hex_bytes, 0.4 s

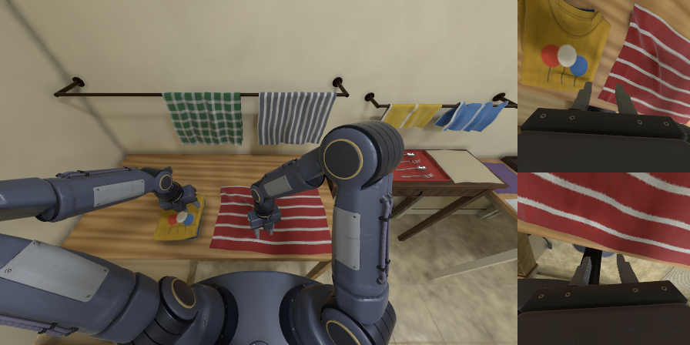R 21 657 262, 1 97 -23, 95 6 32, 44. L -260 590 339, 12 97 19, 95 -17 27, 41. Base. Head 0 49. Camera 1597, 0 75 66, 100 0 0

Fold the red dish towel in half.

7D285B8608387908F999C99FB3F91E83377E9319A7800800800800800
